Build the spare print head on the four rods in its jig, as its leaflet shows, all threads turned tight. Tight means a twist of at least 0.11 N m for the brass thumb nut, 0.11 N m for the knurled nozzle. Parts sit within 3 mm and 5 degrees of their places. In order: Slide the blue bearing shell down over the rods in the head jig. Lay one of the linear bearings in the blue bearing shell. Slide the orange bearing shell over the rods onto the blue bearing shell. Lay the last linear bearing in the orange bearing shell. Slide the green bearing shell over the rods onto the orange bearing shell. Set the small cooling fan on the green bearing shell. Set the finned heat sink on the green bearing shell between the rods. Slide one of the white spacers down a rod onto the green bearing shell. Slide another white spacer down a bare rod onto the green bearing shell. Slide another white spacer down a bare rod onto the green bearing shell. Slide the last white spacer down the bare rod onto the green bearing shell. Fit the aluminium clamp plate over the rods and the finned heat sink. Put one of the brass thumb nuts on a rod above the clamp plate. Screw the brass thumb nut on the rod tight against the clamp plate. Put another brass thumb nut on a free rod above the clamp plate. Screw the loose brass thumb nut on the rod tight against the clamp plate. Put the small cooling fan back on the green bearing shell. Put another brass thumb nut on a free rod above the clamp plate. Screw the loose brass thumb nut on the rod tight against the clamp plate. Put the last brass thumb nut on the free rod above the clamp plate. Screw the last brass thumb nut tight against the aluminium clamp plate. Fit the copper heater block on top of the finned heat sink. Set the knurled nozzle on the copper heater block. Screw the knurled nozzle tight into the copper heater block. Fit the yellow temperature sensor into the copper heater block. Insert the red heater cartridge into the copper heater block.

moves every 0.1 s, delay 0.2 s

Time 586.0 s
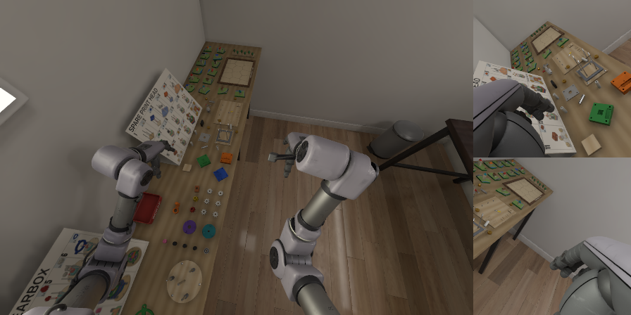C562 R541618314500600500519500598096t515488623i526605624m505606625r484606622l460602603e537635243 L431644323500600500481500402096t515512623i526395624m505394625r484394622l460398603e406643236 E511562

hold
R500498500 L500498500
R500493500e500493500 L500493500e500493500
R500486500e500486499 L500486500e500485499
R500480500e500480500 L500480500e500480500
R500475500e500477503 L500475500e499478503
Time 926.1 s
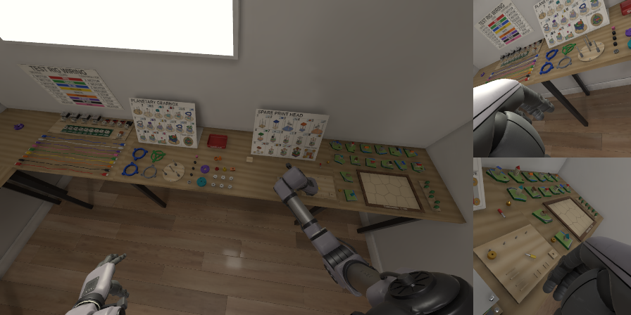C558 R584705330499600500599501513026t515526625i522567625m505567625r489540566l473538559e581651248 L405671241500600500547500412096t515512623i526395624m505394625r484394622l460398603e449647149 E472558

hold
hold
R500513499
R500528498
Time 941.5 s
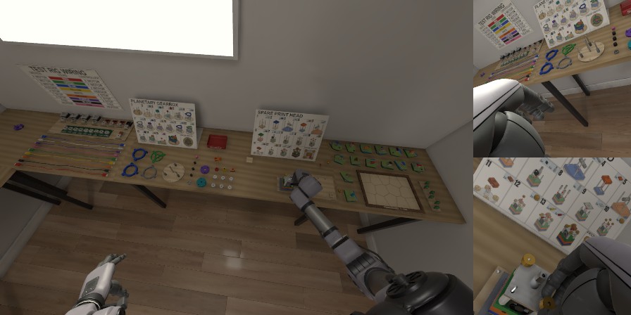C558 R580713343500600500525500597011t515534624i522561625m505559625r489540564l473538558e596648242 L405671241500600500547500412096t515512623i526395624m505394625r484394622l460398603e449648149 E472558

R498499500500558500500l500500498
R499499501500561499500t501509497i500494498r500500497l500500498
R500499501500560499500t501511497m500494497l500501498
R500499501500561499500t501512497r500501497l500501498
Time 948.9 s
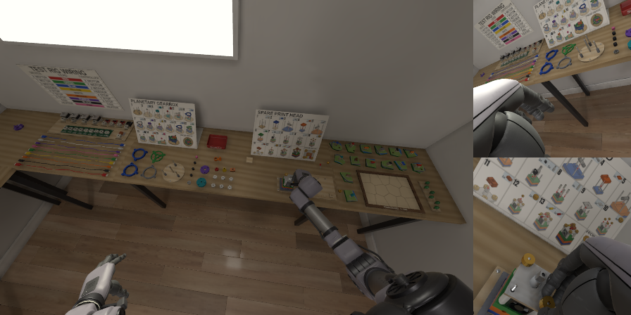C558 R580713343500600500526500596010t515535624i522562626m505559625r489540564l473538558e595648242 L405671241500600500547500412096t515512623i526395624m505394625r484394622l460398603e449648149 E472558

R498499501500560499500t502510497i500494498m500495498r500500497l500500498
R499499501500562499500t502511497r500501497l500500498
R500499501500562499500t503512496i499493498l500501498
R501499501499561499500r500501497l500501498
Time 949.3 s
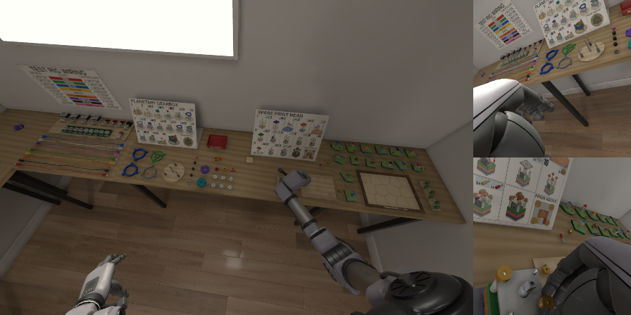C558 R580713343499600500586501552010t514535624i522562625m505559625r489540560l473538555e578651251 L405671241500600500547500412096t515512623i526395624m505394625r484394622l460398603e449648149 E472558

R501500501499555499500r500501498l500501498
R501500501499535499500
R501500500499514499500
R501500499499503500500r500501499l500501499
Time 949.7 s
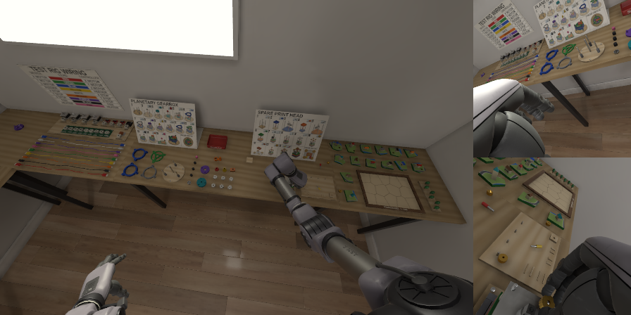C558 R580713344500600501595501468009t515536624i522561625m505558625r488542557l473539552e565644273 L405671241500600500547500412096t515512623i526395624m505394625r484394622l460398603e449648149 E472558

Rt502510497i500494498m500497499
Rt502507498i500495498m500498499l500501499
R500500500500499500500t501506498i500496498
R500500500500494500500t500502500i500499500m500499500
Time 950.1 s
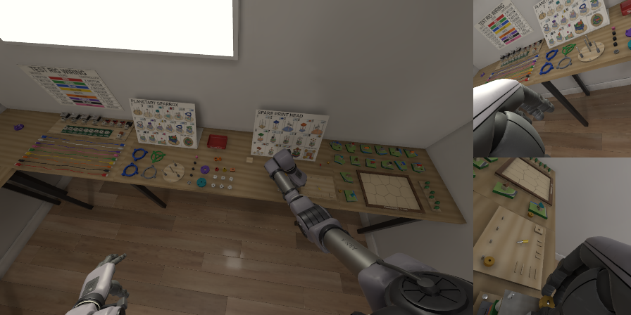C558 R580713344500600500590500456009t515536624i522562625m505558625r488543556l472540551e563642277 L405671241500600500547500412096t515512623i526395624m505394625r484394622l460398603e449648149 E472558

R500500500500486500500t500501500i500500501m500500499l500499501
R500499500500469500500t500500499i500500501m500501500
R500498499500453500500t500500499i500501500
R499499498500445500500t500499500m500501500
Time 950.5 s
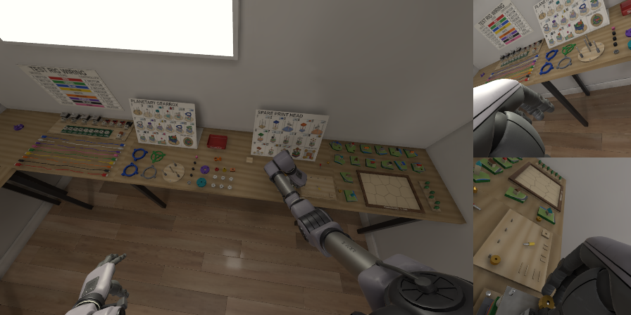C558 R580713344500600500596500470012t515534624i522563626m505559625r488543556l472539551e564644274 L405671241500600500547500412096t515512623i526395624m505394625r484394622l460398603e449648149 E472558

R499500499501445501500t500497500i500503499m500503500
R499499500501443501500i500503499m500504500
R500499499501442500500
R500501499501444500500t500498500i500499500m500502500r500498504l500499502
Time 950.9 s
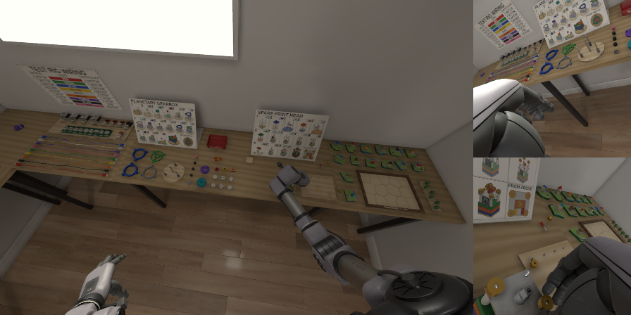C558 R579713344500600500588501548017t515532624i522565626m505562625r488543556l473539552e574651255 L405671241500600500547500412096t515512623i526395624m505394625r484394622l460398603e449648149 E472558

R501503499500447501500i500499500r500499505l500499505
R501502500500466501500t500498500i500499500r500499505
R500500501501488501500r500499505l500500504
hold
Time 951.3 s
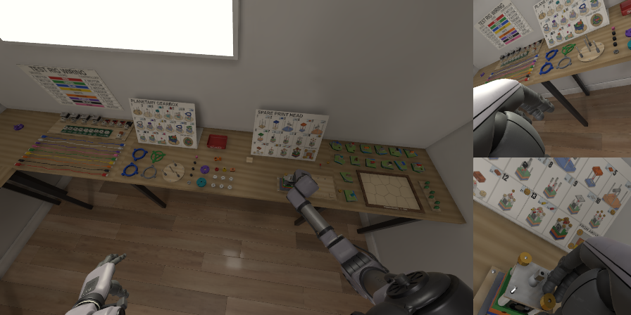C558 R580713343501600499529500596020t515530624i522566625m505564625r488542560l473538555e593649243 L405672241500600500547500412096t515512623i526395624m505394625r484394622l460398603e449648149 E472558

Rr500499503
Ri500499500m500499500r500499503l500500502
Rt500504500i500495500m500496500
Rr500500501
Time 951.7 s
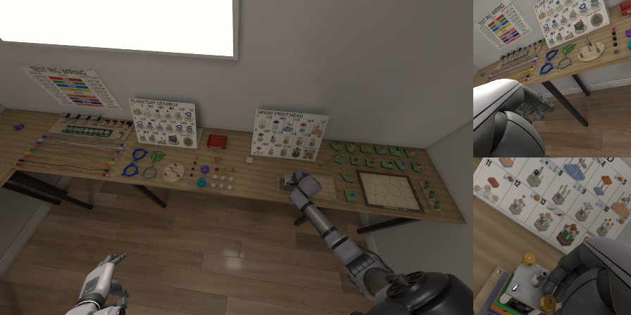C558 R580713343500600500524500597021t515529624i522566625m505565625r489540564l473538558e596648242 L405671241500600500547500412096t515512623i526395624m505394625r484394622l460398603e449648149 E472558

Ri500495500m500496500
Rt500503501i500501500m500496501
Rm500500501
Rt500504500m500501500
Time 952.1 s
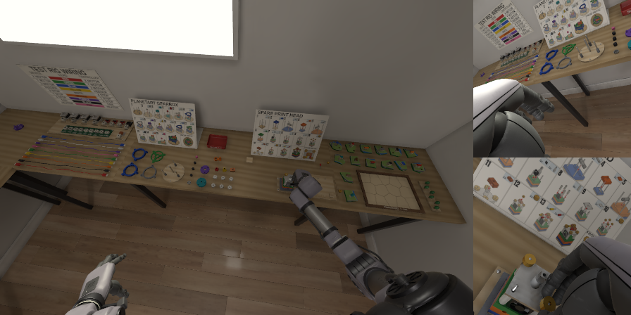C558 R580713343500600500524500597014t515532624i522561626m505561625r489540566l473538560e596648242 L405671241500600500547500412096t515512623i526395624m505394625r484394622l460398603e449648149 E472558

Rt501503498i500496499m500497498
R500500500t501505498i500494499m500494498r500500497l500500498
hold
R500500500500504500500t500506498r500500497l500500497
R500499500500524500500t501508498r500500497
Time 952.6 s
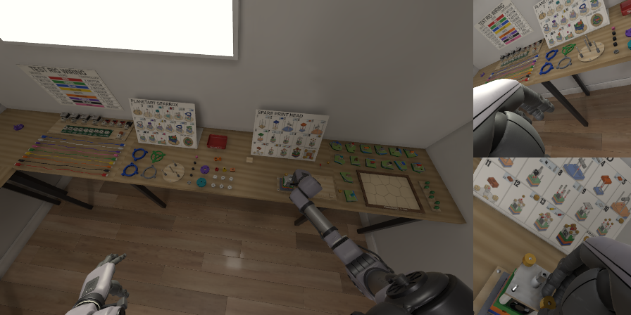C558 R580713343500600500524500597012t515534624i522561625m505560625r489540565l473538559e596648242 L405671241500600500547500412096t515512623i526395624m505394625r484394622l460398603e449648149 E472558

R500499500500547500500t501509498i500496499m500495498r500500497l500500498
R498499500500558500500t501509497r500500497l500500498
R499499501500560500500t501510497i500495498m500494497r500501497l500500498
R500499501500560499500t501511496i500494498m500493497r500501497l500501498
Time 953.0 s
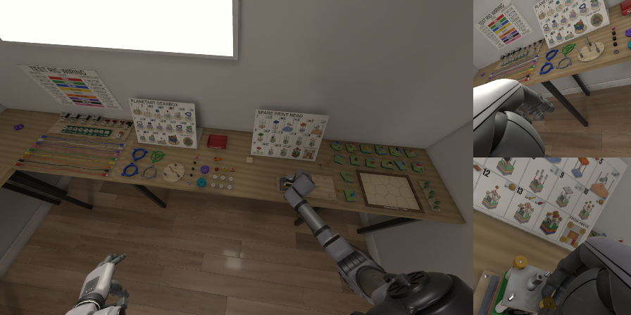C558 R580713343499600500547500588011t515534624i522561625m505559626r489540561l473538556e588650244 L405672241500600500547500412096t515512623i526395624m505394625r484394622l460398603e449648149 E472558

R500499501499561499500t501512496l500501498
R501499501499560499500r500501498l500501498
R501500501499557499500m500493497l500501498
R501500500499537499500
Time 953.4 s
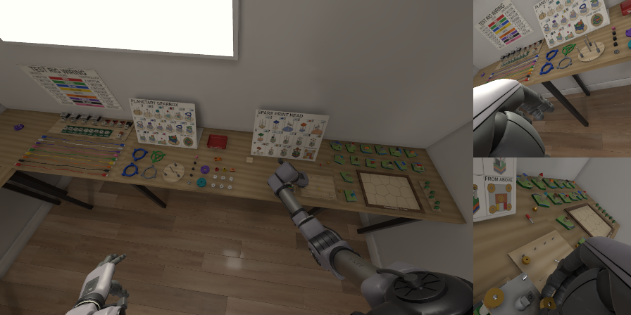C558 R579713344499600501600501509010t515534624i522560625m505559625r488541557l473539553e570649261 L405671241500600500547500412096t515512623i526395624m505394625r484394622l460398603e449648149 E472558

Rr500501499l500501499
Rt501510497i500496499m500494497
R500499500500500500500t501508498i500497499m500495498r500501500
hold
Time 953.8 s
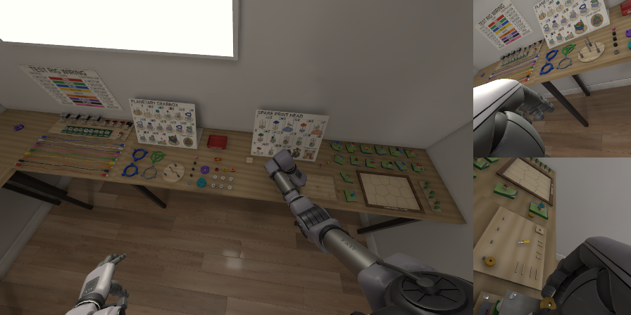C558 R580713344500600501590500456010t515534624i522560625m505559625r488542556l472540551e563642276 L405672241500600500547500412096t515512623i526395624m505394625r484394622l460398603e449648149 E472558

Rt501508498
R500500500500497500500t500504499i500499500m500498499
R500500500500491500500t500501500i500501500m500500499
R500499499500476500500t500500499m500501500
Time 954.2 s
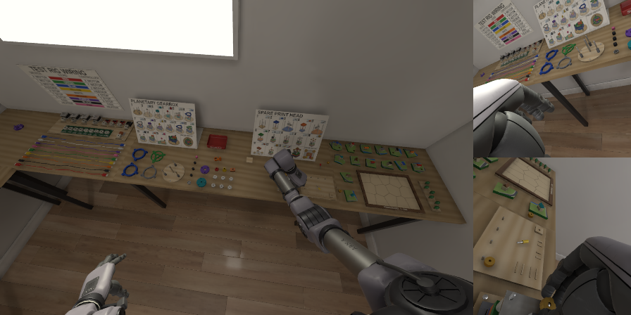C558 R580713344500600501590500456011t514534624i522560625m505559625r488543556l472540551e563642276 L405671241500600500547500412096t515512623i526395624m505394625r484394622l460398603e449648149 E472558

R500498499500458500500t500499500
R500499498500447500500i500501500m500501500
R499499499500443500500t500498500m500502500
R499499499500443500500t500497500i500504500m500504500
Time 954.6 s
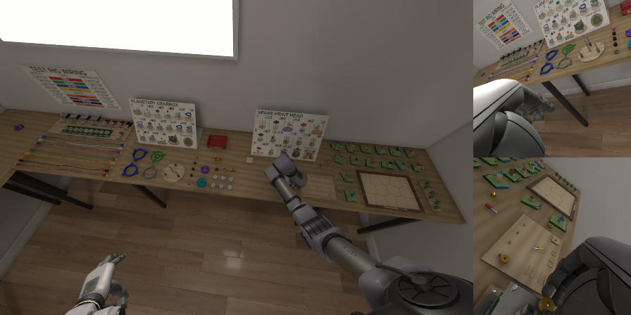C558 R580713344500600500599500489013t514532624i522562625m505560625r488543556l472540551e567647267 L405671241500600500547500412096t515512623i526395624m505394625r484394622l460398603e449648149 E472558

R499499499500443501500m500503500
R500501499500444501500m500502500r500499501l500500501
R501502500501443501500i500499500m500502500r500498504l500499504
R500502500501458501500i500499500r500499505l500499504
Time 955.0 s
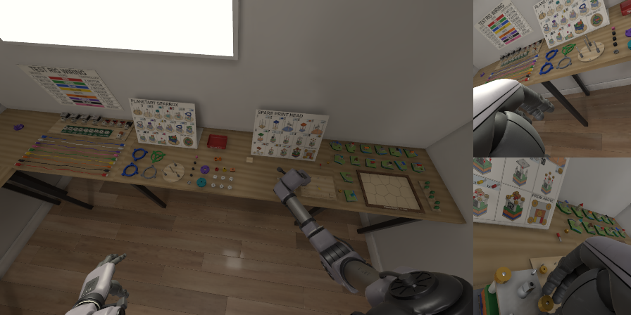C558 R579713343500600499574501567020t514530624i522565625m505564625r488543556l472540551e582651248 L405671241500600500547500412096t515512623i526395624m505394625r484394622l460398603e449648149 E472558

R500500500501481501500t501499500r500499505l500499504
Rr500499505l500499504
Rr500499505l500499503
Rm500499500l500499503
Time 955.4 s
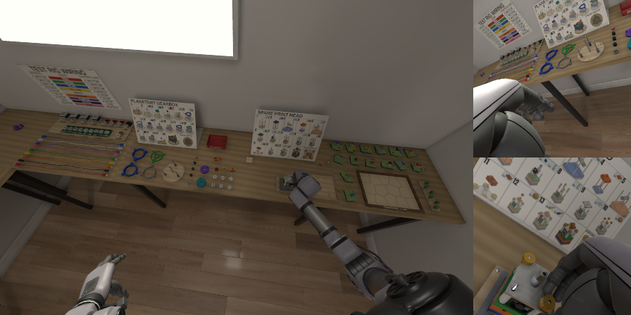C558 R580713343500600500525500597021t515529624i522565625m505565625r488541561l473539555e595648242 L405671241500600500547500412096t515512623i526395624m505394625r484394622l460398603e449648149 E472558

Rt500504500i500496500m500496500
Rt500505500i500495500m500495500
Ri500495500m500495500
Rt500504500i500499500m500500499
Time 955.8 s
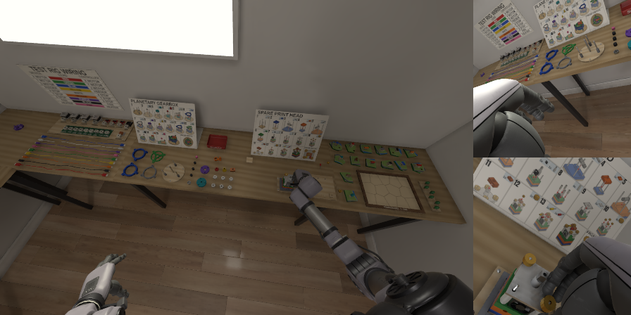C558 R580713343500600500524500597020t515529624i522564625m505564625r489540566l473538559e596648242 L405671241500600500547500412096t515512623i526395624m505394625r484394622l460398603e449648149 E472558

Rt500504500
Rt500503499i500497499m500497499
Rt501506498i499493498m500493498r500500498l500500498
Rt501511496i499491497m500491497r500500497
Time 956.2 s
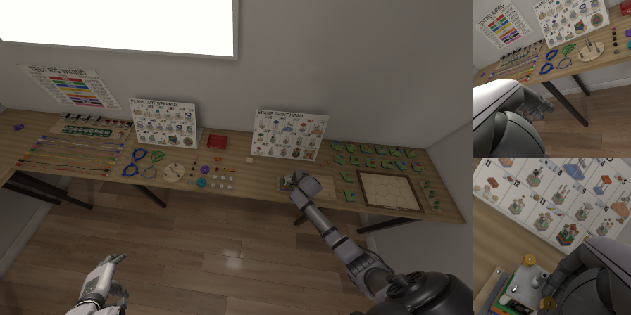C558 R580713343500600500525500597013t515534625i522562626m505562625r489540566l473538560e596648242 L405671241500600500547500412096t515512623i526395624m505394625r484394622l460398603e449648149 E472558

R500500500500515500500r500500497l500500497
R499500500500539500500t501512496m500494498r500500497
R498500501500555500500r500500497l500500498
R499499501500559500500r500500497l500500498
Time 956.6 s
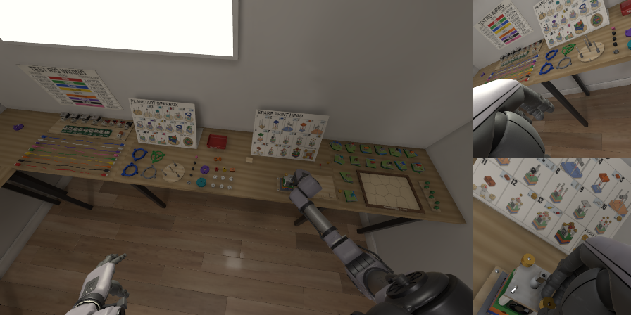C558 R580713343500600500532500595010t515534624i522560625m505559625r489540563l473538557e594649242 L405672241500600500547500412096t515512623i526395624m505394625r484394622l460398603e449648149 E472558

R500499501500560499500i499492498r500501497l500500498
R500499500500561499500
R500499500499561499500t503512496r500501497l500501498
R501501501499561499500
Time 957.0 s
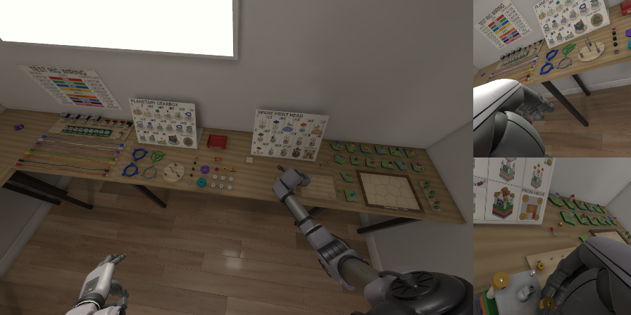C558 R580713344499600501592501539010t514535624i522560625m505559625r489541559l473538555e575651254 L405671241500600500547500412096t515512623i526395624m505394625r484394622l460398603e449648149 E472558

R501500501499546499500
R501500500499521499500t502512496r500501499l500501498
R501500499499506500500
hold
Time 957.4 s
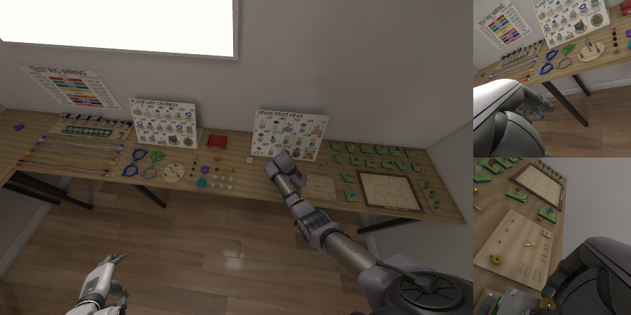C558 R580713344500600501594501466010t515534624i522560626m505559625r488542556l473539553e564643275 L405671241500600500547500412096t515512623i526395624m505394625r484394622l460398603e449648149 E472558

hold
R500500500500494500500t501508497i500495498m500497499
R500500499500485500500t500502500i500499500m500499500
R499499499500468500500t500499500i500501500m500501500
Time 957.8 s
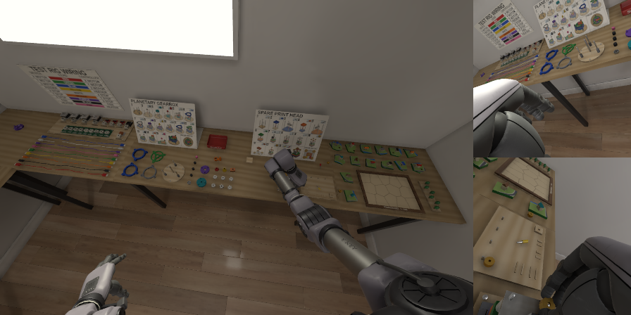C558 R580713344500600500590500456010t515534624i522559625m505558625r488543556l472540551e563642277 L405671241500600500547500412096t515512623i526395624m505394625r484394622l460398603e449648149 E472558

R499499499500453500500
R499499498500446500500t500499500i500500499m500501500
R499499499500444500500i500500499m500502500
R500499499501444501500t500497500i500503500m500504500
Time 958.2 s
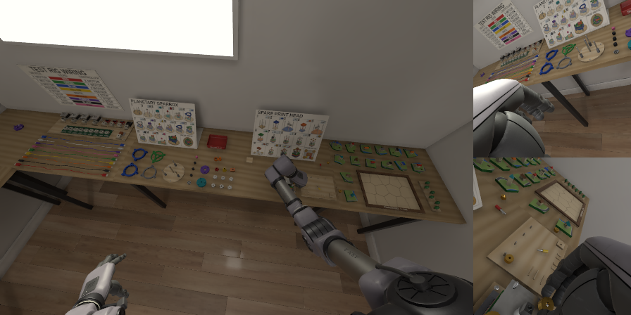C558 R580713344500600500600500498013t515532624i522562626m505559625r488543556l472540551e568648265 L405671241500600500547500412096t515512623i526395624m505394625r484394622l460398603e449648149 E472558

R500500499501443501500
R500501499501442501500t500498500i500502500
R500502500501446501500
R500501500501466501500i500501500m500501500r500499502l500499502
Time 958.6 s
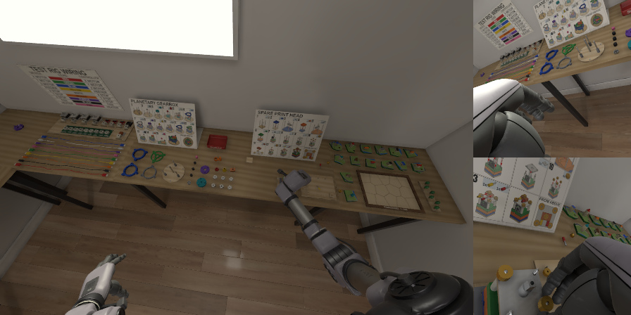C558 R580713343500600499569500573019t515530624i522564626m505563625r488543556l472540551e583651247 L405671241500600500547500412096t515512623i526395624m505394625r484394622l460398603e449648149 E472558

Rr500499505l500499504
Rm500501500r500498506l501498505
R500500501500500500500t500499500r500498506l500499505
Rr500499505l500499504
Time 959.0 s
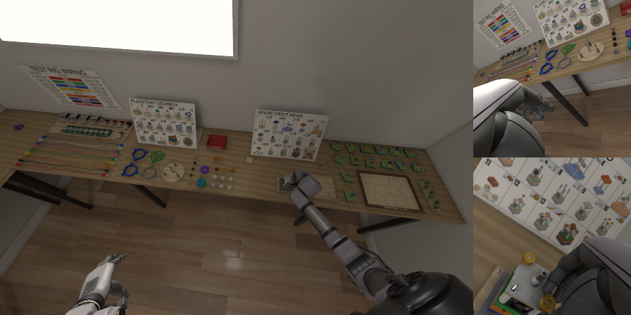C558 R579713343500600500524500597021t515529624i522566626m505564625r488542558l473539553e596648242 L405671241500600500547500412096t515512623i526395624m505394625r484394622l460398603e449648149 E472558

R500500500
Rr500500502
Rr500500501l500500501
Rt500503500i500495500m500497500
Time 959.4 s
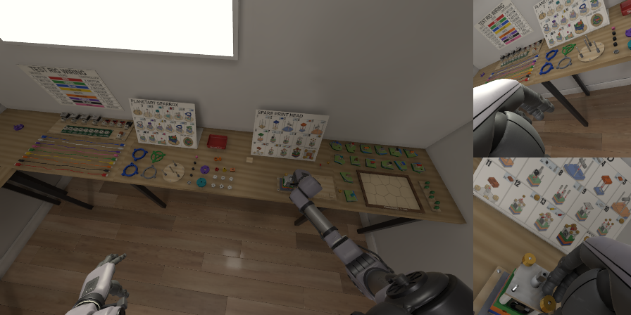C558 R580713343500600500524500597022t515528624i522566626m505565625r489540565l473537559e596648242 L405671241500600500547500412096t515512623i526395624m505394625r484394622l460398603e449648149 E472558

Rt500505500i499494500m500495500
Ri499494499
Rt500504500i500500499m500495500
Rt500504500m500495500
Rt500502499i500497499m500499499
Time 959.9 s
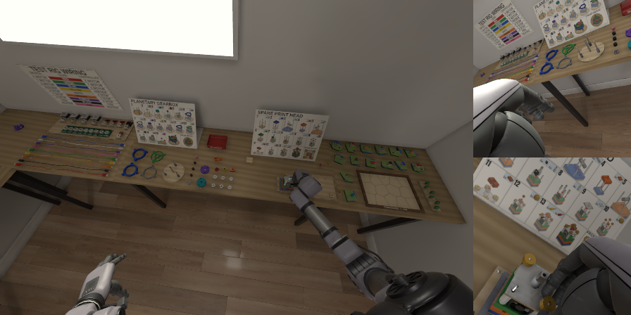C558 R580713343500600500524500597014t515532624i522561626m505561625r489540566l473537560e596648242 L405671241500600500547500412096t515512623i526395624m505394625r484394622l460398603e449648149 E472558

Rt501505498i500494499m500497498r500500499l500500499
Ri500495499r500500497l500500497
R500500500500513500500t500506498
R500500500500537500500t500508498i500496499m500496498r500500497l500500497
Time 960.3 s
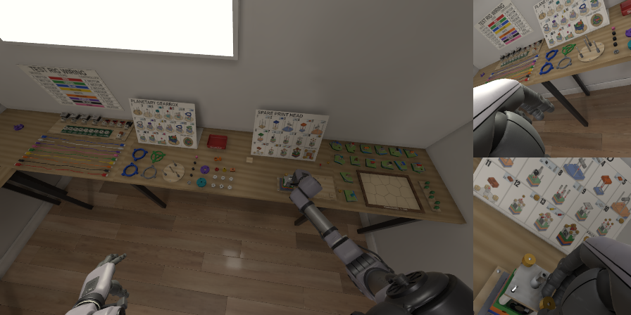C558 R580713343500600500524500597012t515533624i522561625m505560625r489540566l473537559e596648242 L405671241500600500547500412096t515512623i526395624m505394625r484394622l460398603e449648149 E472558

R499499501500554500500t501509498i500495499r500500497
R499499501500560500500t502509497m500495498l500500498
R500499501500560499500t502511497i500494499r500500497l500500498
R500499500499559499500t502512496i499493498m500494497l500501498
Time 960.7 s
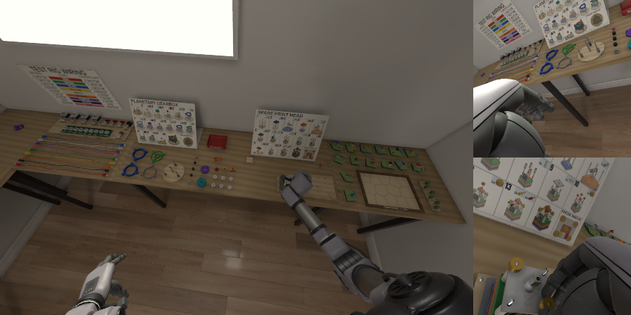C558 R580713343499600500565501576011t515534624i522560625m505559625r489540562l473537556e585651246 L405671241500600500547500412096t515512623i526395624m505394625r484394622l460398603e449648149 E472558

R500499500499560499500r500501497l500501498
R501500501499560499500l500501498
R501500501499547499500
R501500500499523499500r500501499l500501499
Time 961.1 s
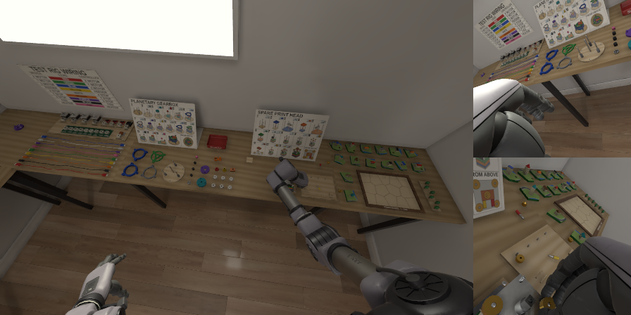C558 R580713344499600501600501497010t515534624i522560625m505559625r489540558l473538553e568648264 L405671241500600500547500412096t515512623i526395624m505394625r484394622l460398603e449648149 E472558

hold
hold
Rm500495498r500501499l500501499
R500500500500497500500t501506498i500497499m500497499
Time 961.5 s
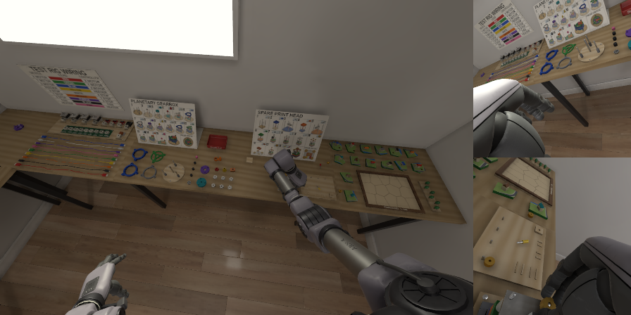C558 R580713344500600501590500456010t515534624i522560625m505559625r488542557l472539552e563642277 L405671241500600500547500412096t515512623i526395624m505394625r484394622l460398603e449648149 E472558

R500500500500492500500t500499500i500499500m500499500r500499500l500499500
R500499499500478501500i500501500m500501500r500499501l500499501
R499498499500460501500
R499499498500447500500t500500499i500501500m500502500
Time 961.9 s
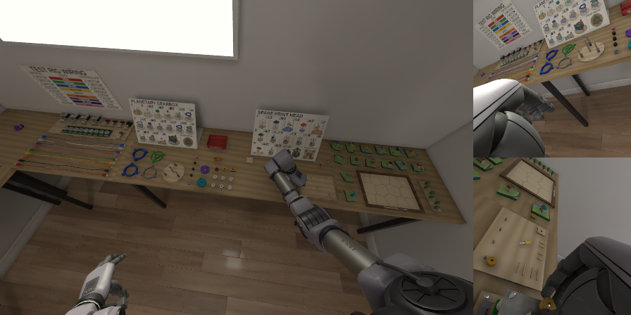C558 R580713344501600500592500461012t515533624i522560626m505559625r488542556l472540551e563643275 L405671241500600500547500412096t515512623i526395624m505394625r484394622l460398603e449648149 E472558

R499500498500443500500t500499500i500501500
R499499499501442500500t500497500i500503500m500503500
R499499500501443501500i500503499
R500500499500443501500
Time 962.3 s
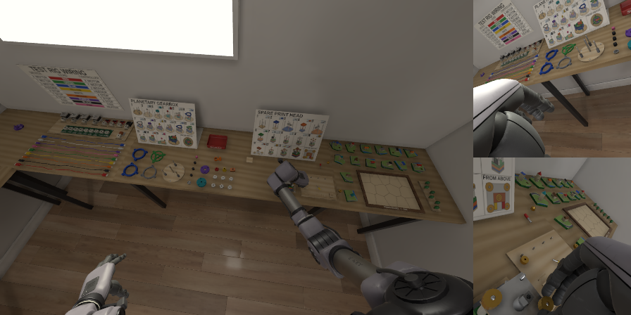C558 R580713343500600499596500529015t515532624i522563626m505561625r488542557l473539552e573650257 L405671241500600500547500412096t515512623i526395624m505394625r484394622l460398603e449648149 E472558

R501502500501444501500i500501500m500502500r500499504l500499503
R501502500501456501500t500499500r500499505l500499505
R500500500501477501500r500499506l500499505
Rr500500505l500500504
